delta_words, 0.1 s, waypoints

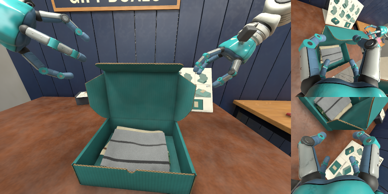R 206 59 326, -55 82 17, -1 -21 98, 86, tips 0 -50 123, 50 0 123, 0 50 123, -49 0 123. L -171 -4 259, 63 52 57, 42 -85 31, 85, tips 0 49 123, 50 0 123, 0 -49 123, -50 0 123. Base. Head 0 22. Camera 330, 0 37 93, 100 0 0

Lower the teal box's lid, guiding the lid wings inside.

R down 4 away 2 tipnear 1 open 1t500500500i500500500m500500500r499500500 L left 20 away 5 tipnear 9 ccw 2 tipright 3 close 1t500500500i500500500m500500500r500500500 B499500500
